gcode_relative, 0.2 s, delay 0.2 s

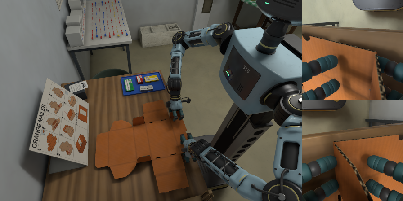R 324 -61 44, 0 47 -88, 1 88 47, 34, tips 19 -26 110, 19 25 109, -19 25 109, -19 -26 110. L 324 114 44, -1 -47 -88, 0 88 -47, 34, tips 19 25 110, 19 -25 109, -19 -25 109, -19 26 110. Base. Camera 581 470 897, -13 -63 -76, -98 19 0

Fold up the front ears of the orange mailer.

T1 G91 G1 X-0.7 Y3.9 Z-8.6 A1.6 B0.3 C0.1 S23.2
T1 M100 (thumb) 0.0 1.6 -1.5
T1 M100 (ring) 0.0 0.8 -0.9
T2 G91 G1 X-0.2 Y-3.6 Z-9.2 A-1.5 B0.3 C-0.3 S22.5
T2 M100 (ring) 0.0 -1.4 -1.9
